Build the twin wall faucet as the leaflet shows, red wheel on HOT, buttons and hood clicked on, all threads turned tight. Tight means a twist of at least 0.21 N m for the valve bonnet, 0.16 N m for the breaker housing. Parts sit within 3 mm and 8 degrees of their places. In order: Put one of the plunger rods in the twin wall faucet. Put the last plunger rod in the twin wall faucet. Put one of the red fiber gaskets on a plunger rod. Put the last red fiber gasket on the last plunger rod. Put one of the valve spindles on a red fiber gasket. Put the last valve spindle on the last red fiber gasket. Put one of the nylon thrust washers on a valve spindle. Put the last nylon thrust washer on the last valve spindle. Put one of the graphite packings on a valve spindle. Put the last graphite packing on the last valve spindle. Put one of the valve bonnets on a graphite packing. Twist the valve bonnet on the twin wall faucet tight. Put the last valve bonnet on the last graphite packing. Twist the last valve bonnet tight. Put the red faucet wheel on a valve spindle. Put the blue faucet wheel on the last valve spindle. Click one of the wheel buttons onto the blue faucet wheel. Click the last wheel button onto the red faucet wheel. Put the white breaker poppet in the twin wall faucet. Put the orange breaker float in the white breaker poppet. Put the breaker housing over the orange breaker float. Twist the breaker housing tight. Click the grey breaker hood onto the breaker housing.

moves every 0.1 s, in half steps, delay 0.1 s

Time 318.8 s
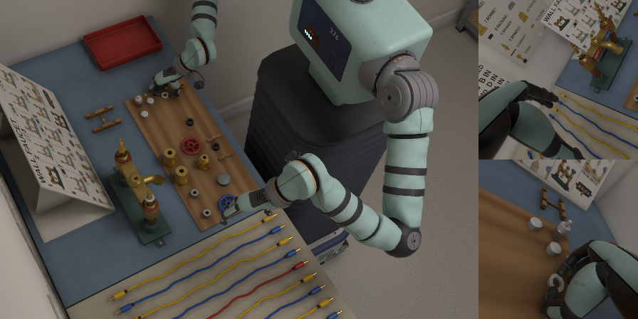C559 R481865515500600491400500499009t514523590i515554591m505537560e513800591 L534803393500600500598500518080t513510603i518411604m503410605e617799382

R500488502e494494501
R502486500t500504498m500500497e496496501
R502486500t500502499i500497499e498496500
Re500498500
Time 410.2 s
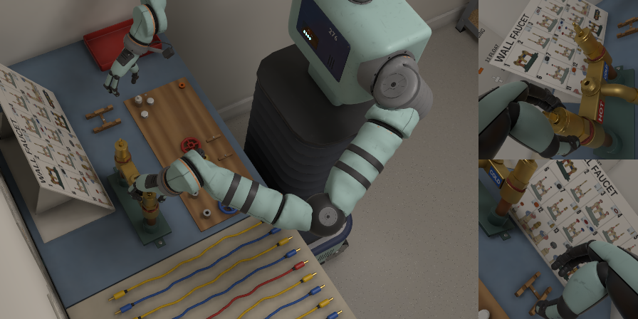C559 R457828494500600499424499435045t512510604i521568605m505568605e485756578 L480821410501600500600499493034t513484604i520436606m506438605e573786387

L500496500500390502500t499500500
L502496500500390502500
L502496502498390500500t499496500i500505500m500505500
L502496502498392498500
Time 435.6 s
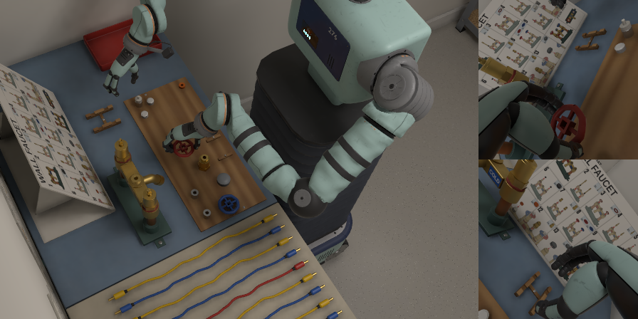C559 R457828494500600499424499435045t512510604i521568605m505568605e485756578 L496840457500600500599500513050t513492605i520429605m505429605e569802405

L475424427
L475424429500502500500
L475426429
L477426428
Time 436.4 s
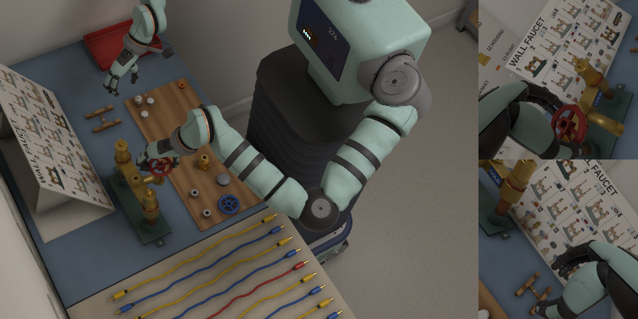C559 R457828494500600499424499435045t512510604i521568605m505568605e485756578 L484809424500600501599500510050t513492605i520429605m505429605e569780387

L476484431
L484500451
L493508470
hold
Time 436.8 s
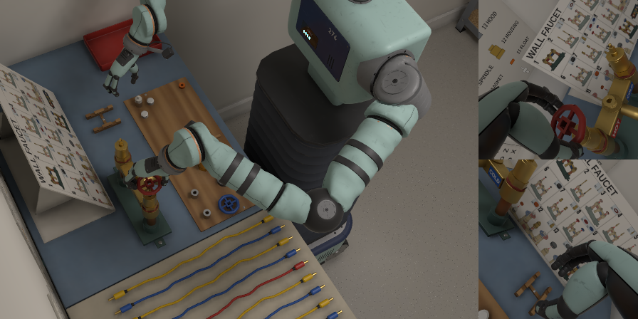C559 R457828494500600499424500435045t512510604i521568605m505568605e485756578 L479807412501600501599499510050t513492605i520429605m505429605e570776385

hold
hold
hold
L504500501496502499500
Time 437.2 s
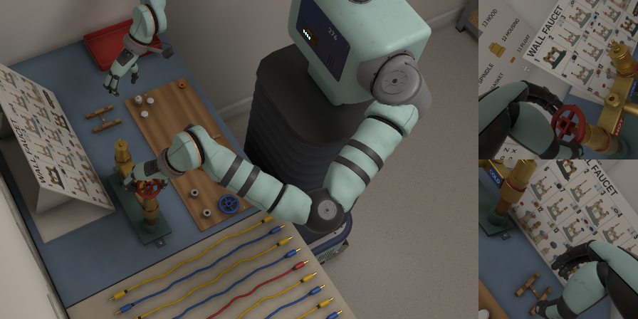C559 R457828494500600499424499435045t512510604i521568605m505568605e485756578 L479807411500600500599500510050t513492605i520429605m505429605e570776385

L504502501494502499500
L504504503496500499500
L504506503498500498500
L504508501
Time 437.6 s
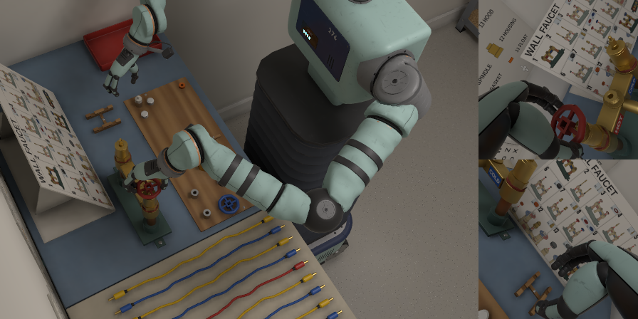C559 R457828494500600499424500435045t512510604i521568605m505568605e485756578 L479809411501600497600499510050t513492605i520429605m505429605e570777385

L504508501
L504508499
L502506498t500482498i500509500
hold
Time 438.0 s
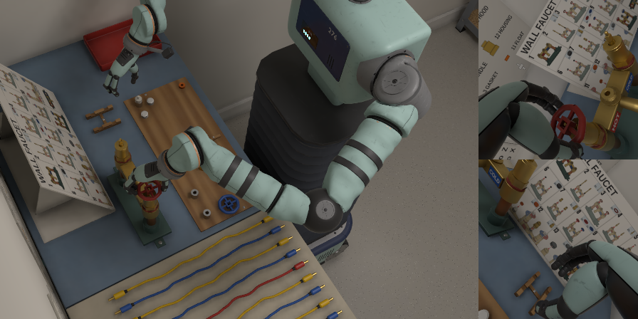C559 R457828494500600499424499435045t512510604i521568605m505568605e485756578 L480811411502600497600498509050t512492605i520429605m505429605e570778385

hold
hold
L504500501
L504504501500498500500
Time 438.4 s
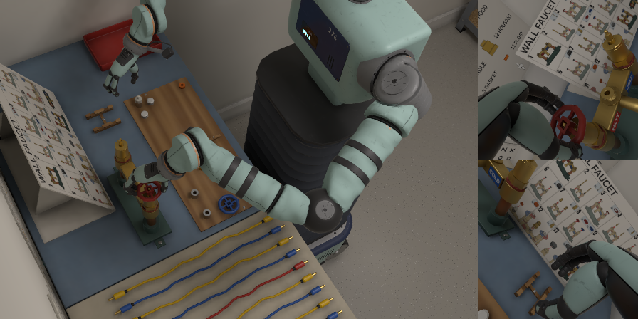C559 R457828494500600499424500435045t512510604i521568605m505568605e485756578 L480811411502600497600498509050t512492604i520429605m505429605e570778386

L502504500500494500500
L502504500500490502500
L502502500500490502500
L502502500500494500500
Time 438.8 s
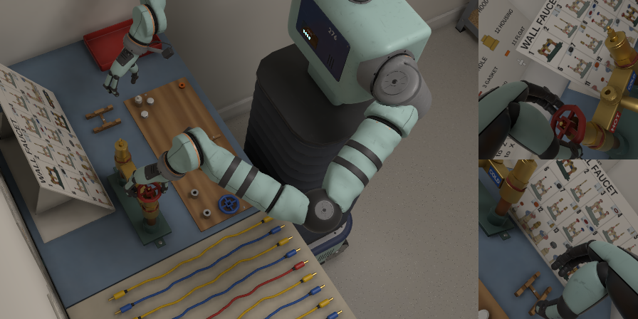C559 R457828494500600499424500435045t512510604i521568605m505568605e485756578 L479813411501600497599499515050t512492604i520429605m505429605e570779386

hold
hold
Lt502487499i500507500m499506499
Lt501496500i500502500m500502500
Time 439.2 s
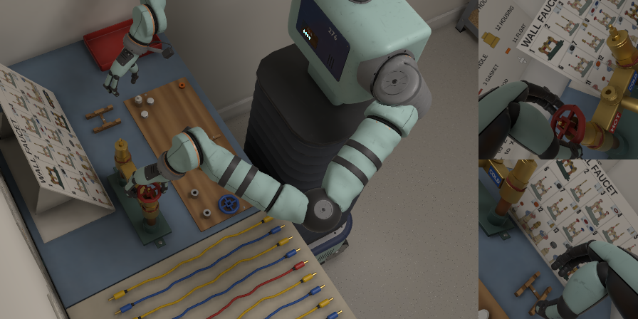C559 R457828494500600499424499435045t512510604i521568605m505568605e485756578 L479813411502600497599499516050t512492604i521429605m505429605e570779386

Lt500501500i500499500m500499500
Lt499501500i500499500m500499500
Lt499501500i500498500m500498500
Lt500502500i500498500m500497500
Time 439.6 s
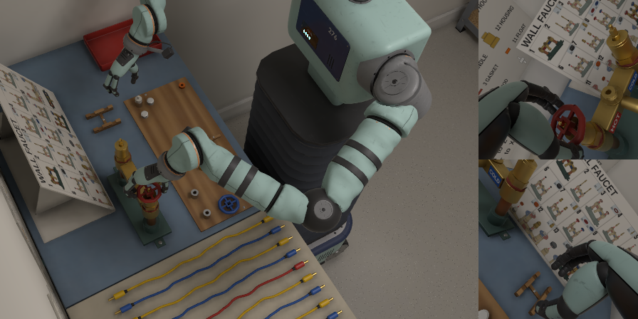C559 R457828494500600499424500435045t512510604i521568605m505568605e485756578 L479813411502600497599499516054t512494604i521428605m505427605e570779386

Lt500506500i500495500m500494500
Lt501507500i500494500m500494500
Lt501505500i499495500
hold
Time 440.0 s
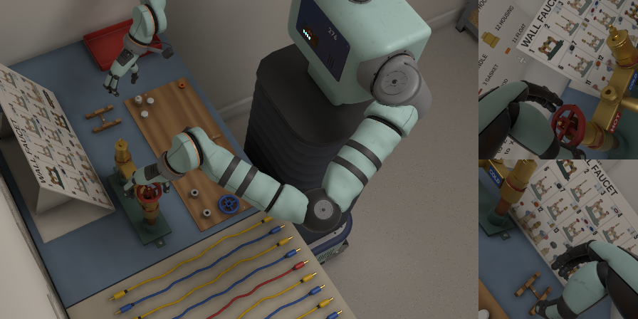C559 R457828494500600499424500435045t512510604i521568605m505568605e485756578 L479813411502600497599499516065t512500605i521422606m505421605e570779386

L504494501
L504484501
L506474501t500501500i500499500m500499500
L524468512
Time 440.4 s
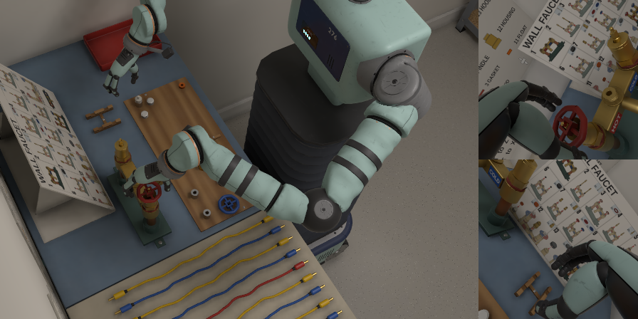C559 R457828494500600499424500435045t512510604i521568605m505568605e485756578 L480811411502600497599499516068t512501605i520421606m505420605e570779386

L547466524
L569476535
L588494544502502500500
L591524541
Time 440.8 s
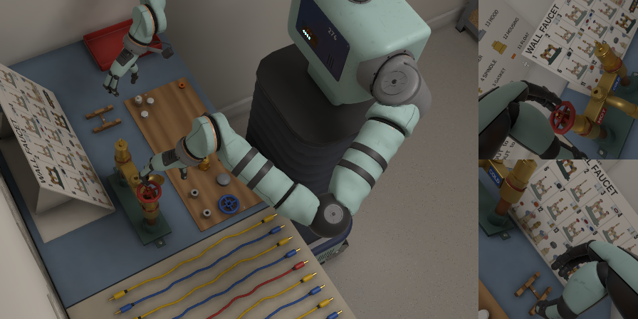C559 R457828494500600499424500435045t512510604i521568605m505568605e485756578 L491806417501600497599500516070t512502605i520420606m505420605e574777382

L584550532
L573570522502502498500
L564584516
L561590512
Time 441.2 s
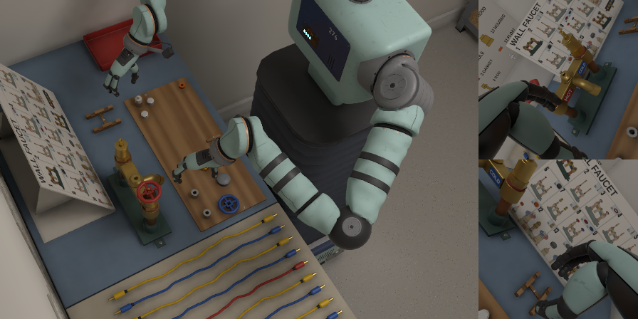C559 R457828494500600499424499435045t512510604i521568605m505568605e485756578 L508819424501600498599500515070t512502605i520420606m505420605e585784379

L559588511502500500500
L559588511502502500500
L557588511
L551578512
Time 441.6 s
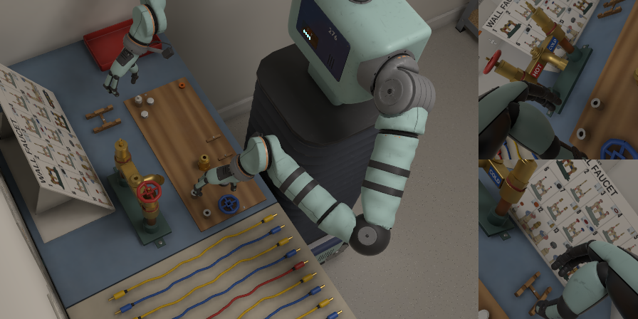C559 R457828494500600499424499435045t512510604i521568605m505568605e485756578 L520839426501600499599500514070t512502605i520420606m505420605e599795381

L541566511500502502500
L529548507
L517528505502500500500
L510512504
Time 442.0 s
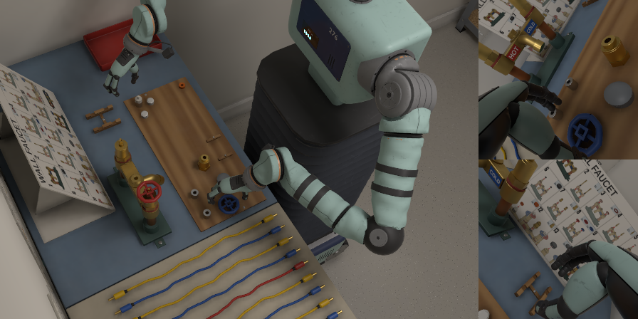C559 R457828494500600499424499435045t512510604i521568605m505568605e485756578 L528853428500600500599500513070t512502605i520420606m505420605e609802385

L504502501
hold
hold
L500506500
L498516500
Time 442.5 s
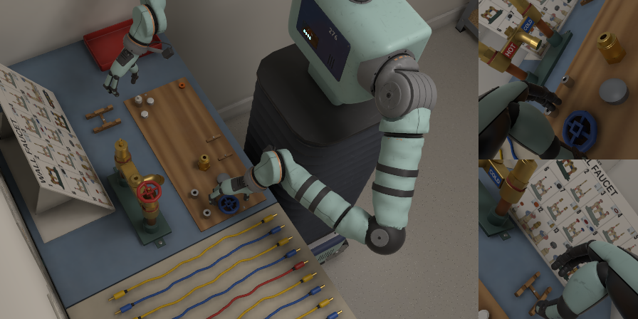C559 R457828494500600499424500435045t512510604i521568605m505568605e485756578 L529854429500600500599500513070t512502605i520420606m505420605e610802385

L500524500498498500500e495506505
L500526500
L500522500
L502514500
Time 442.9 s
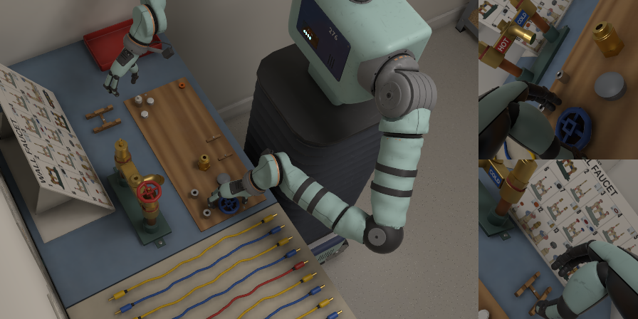C559 R457828494500600499424500435045t512510604i521568605m505568605e485756578 L528859429500600499599500514070t512502605i520420606m505420605e609804386

L504506501
hold
hold
Lt500497500i500502500m500504501
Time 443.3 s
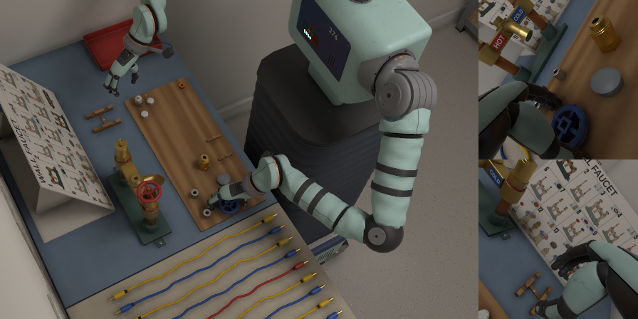C559 R457828494500600499424499435045t512510604i521568605m505568605e485756578 L528861429500600499599500514070t512502605i520420606m505419605e610805387

Lt500495500i500504500m500506501
hold
Lt500501500i500504500
Lt500502500i500504500m500505500
Li500504500
Li500504500m500501500
Lm500499500
Li500505500
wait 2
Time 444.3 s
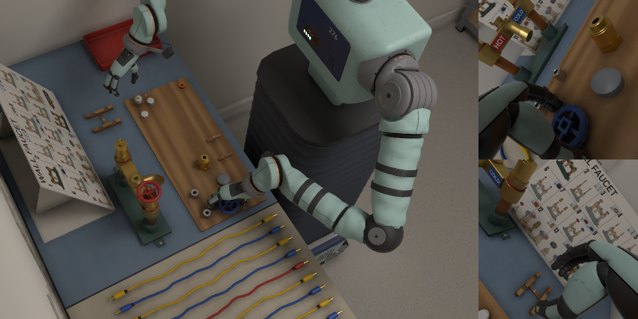C559 R457828494500600499424499435045t512510604i521568605m505568605e485756578 L528861429499600499599501514064t513501605i520427605m505422605e610805387

Li500505500
hold
Li500505500
Li500505500
Li500505500
Li500505500
Li500505500
Li500505500
Li500505500
Lt500496500i500502500m500502500
Lt500490501i499505500m500506500
Lt500483501i499508500m500509500
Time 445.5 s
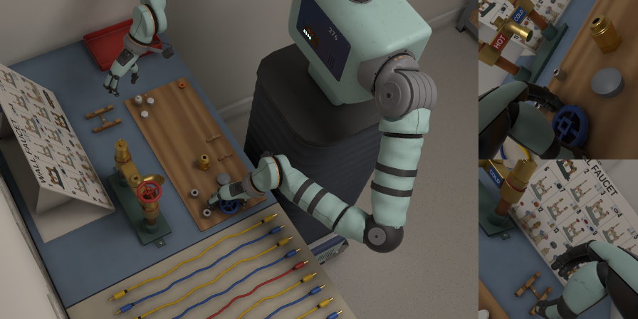C559 R457828494500600499424499435045t512510604i521568605m505568605e485756578 L528861429499600499599501514062t513500605i520430605m505422605e610805387

Lt500483500i499510500m500509500
L502500498t501484499i499510499
L500494498i499511499m500504500
L498484500i499512498m500505499
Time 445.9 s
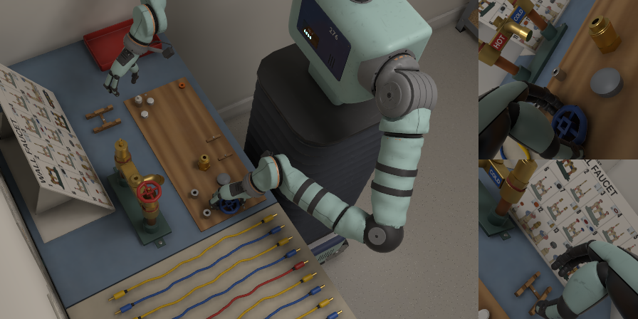C559 R457828494500600499424499435045t512510604i521568605m505568605e485756578 L528861429500600500599500514051t513494605i520431606m505430605e610804387

L493466503t501485499
L485454506500502500500
L466444509
L447434512500502500500
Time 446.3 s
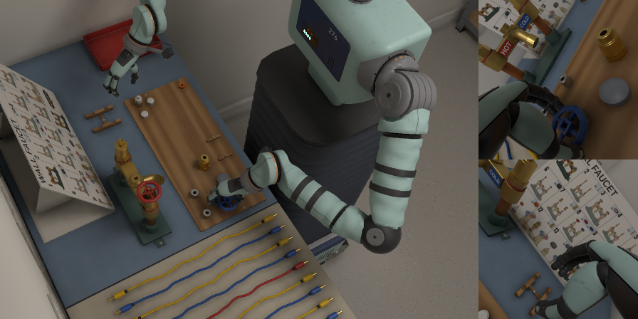C559 R457828494500600499424500435045t512510604i521568605m505568605e485756578 L526855429500600499599500513051t513495605i520432605m505431605e607803386

L435432516500504500500e427478499
L431432515500504500500e421474502
L429430515500504502500e422472508
L428432517
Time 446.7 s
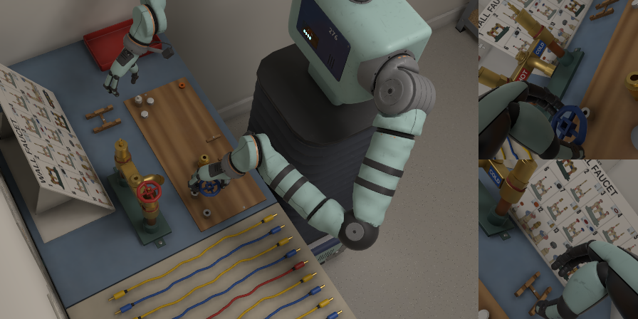C559 R457828494500600499424500435045t512510604i521568605m505568605e485756578 L512841432500600499599500511051t512495605i520432605m505431605e592799386

L430432517502504500500
L432432518
L432432518500504502500
L431432515
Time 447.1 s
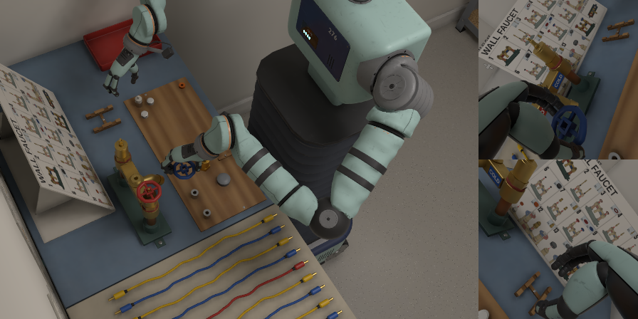C559 R457828494500600499424499435045t512510604i521568605m505568605e485756578 L496826435500600500600500508051t512495605i520432605m505431605e576792389

L431432515500504502500
L431432515
L426438517500504502500
L424448516
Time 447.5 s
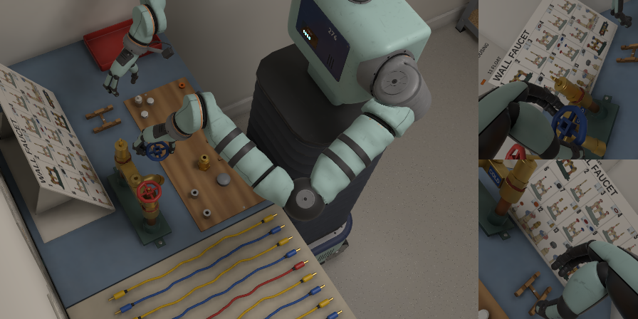C559 R457828494500600499424500435045t512510604i521568605m505568605e485756578 L480812439500600500600500506051t512495605i520432605m505431605e561782395

L431470515500504502500
L441492513
L458504510t503484499i499511499m500503500
L477506504
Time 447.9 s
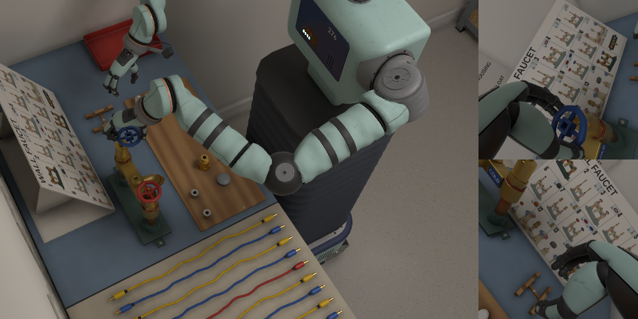C559 R456828494500600499424500435045t512510604i521568605m505568605e485756578 L464806443501600500600499503051t512495605i520432605m505431605e550775406

L494504499500500502500
L502500498
hold
hold
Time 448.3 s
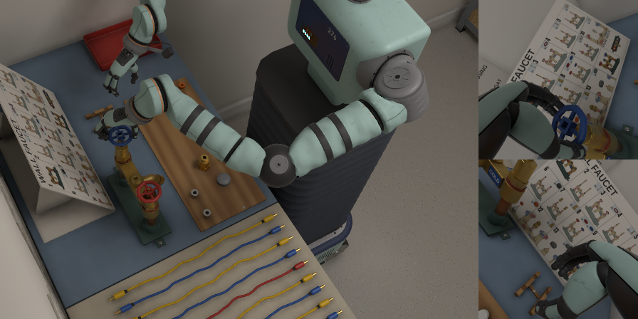C559 R457828494500600499424499435045t512510604i521568605m505568605e485756578 L460807443500600500600500503051t514494605i520431605m505430605e548774408

L502500498498500502500
L500504498496498501500
L500506498t500485499
L502508498498500500500
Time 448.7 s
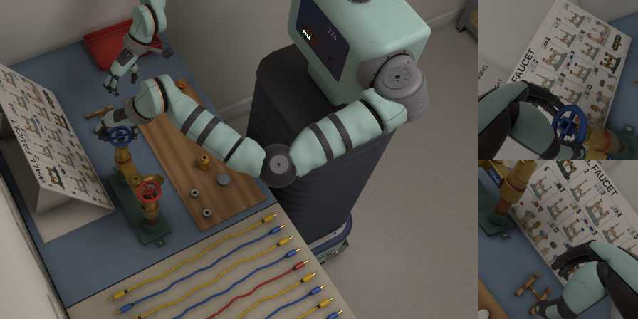C559 R457828494500600499424499435045t512510604i521568605m505568605e485756578 L460808443500600498600500503051t514494605i520431605m505430605e548774409

L504508499
L504508499
L504508499
L504506499
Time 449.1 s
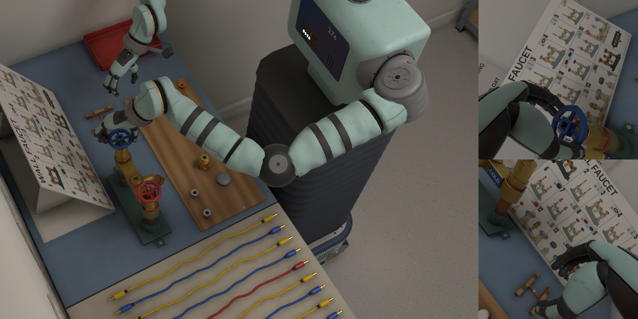C559 R457828494500600499424499435045t512510604i521568605m505568605e485756578 L460810443500600497600500503051t513494605i520431605m505430605e548775409

L502502498
hold
hold
L504496501
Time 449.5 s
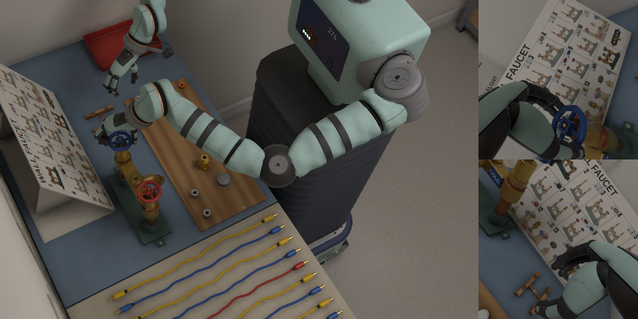C559 R457828494500600499424499435045t512510604i521568605m505568605e485756578 L460812443500600497600500503051t513494605i520432605m505430605e548776409

hold
L504500499500498500500
L504504499500494500500
L502504500500488500500
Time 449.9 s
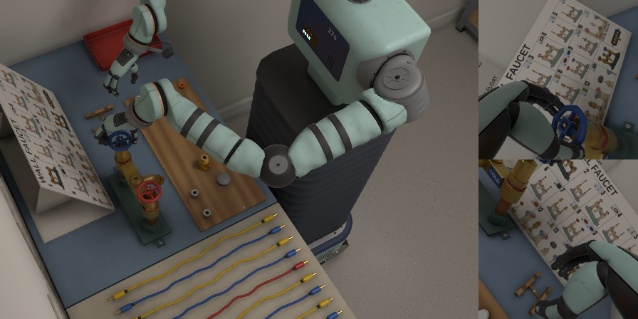C559 R457828494500600499424499435045t512510604i521568605m505568605e485756578 L460812443500600497600500504051t513494605i520432605m505430605e548776409

L502504500500484500500
L504502499500484502500
L504500499500488502500
hold
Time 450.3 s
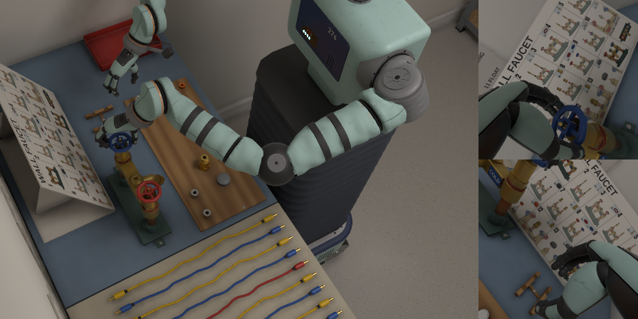C559 R457828494500600499424499435045t512510604i521568605m505568605e485756578 L460813443500600497599500515051t513494605i520432605m505430605e548777411

hold
hold
Re504522503
Re510546512
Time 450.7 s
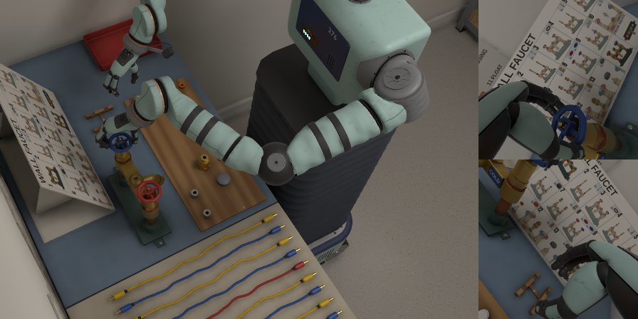C559 R457828494500600499424499435045t512510604i521568605m505568605e485756578 L460814443500600497599501517051t513494605i520432605m505430605e548777411

Re514560512
Re518568511
Re521572505 Lt502485499
Re526576502
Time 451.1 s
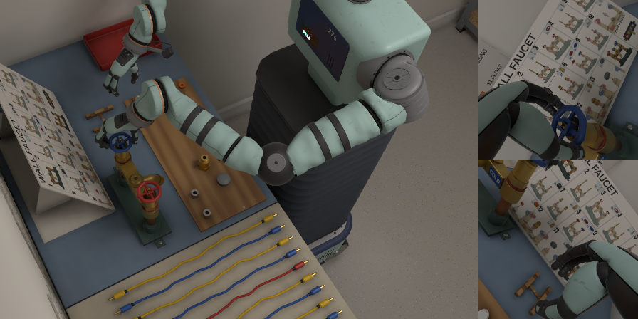C559 R457828494500600499424500435045t512510604i521568605m505568605e488768581 L460814443500600497599501517051t513494605i520432605m505430605e548777411

Re529582496
R502498498e532586489
Re535586481
Re527560482
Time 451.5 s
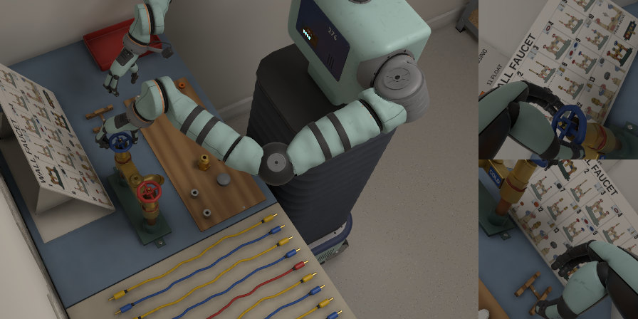C559 R457828494500600499424500435045t512510604i521568605m505568605e494785581 L460814443500600497599501517051t513494605i520432605m505430605e548777411

hold
hold
hold
R504496501t501501500 Li499511499
